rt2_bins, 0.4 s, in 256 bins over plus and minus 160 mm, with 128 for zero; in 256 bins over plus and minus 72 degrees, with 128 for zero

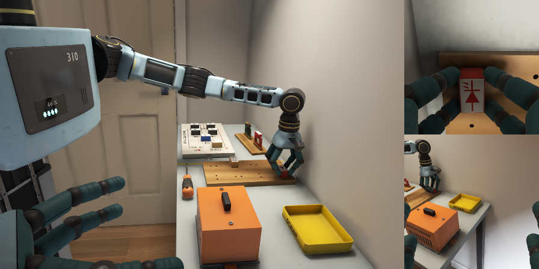R 383 -258 256, 69 71 -17, 71 -70 -2, 112, tips 19 -66 131, 19 66 131, -19 66 131, -19 -66 131. L 606 305 41, 0 0 -100, -96 -28 0, 20, tips 19 18 131, 19 -18 131, -19 -17 131, -19 19 131. Base. Camera 481 -428 435, -17 91 -37, 98 19 1

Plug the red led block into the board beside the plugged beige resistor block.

0 128 128 128 128 128 128 0 128 128 128 128 128 128 128 128 128 128 128 128 128 128 149 128 128 128 253 127 115 120 128 146 114 128 146 114 128 109 114 128 128 128
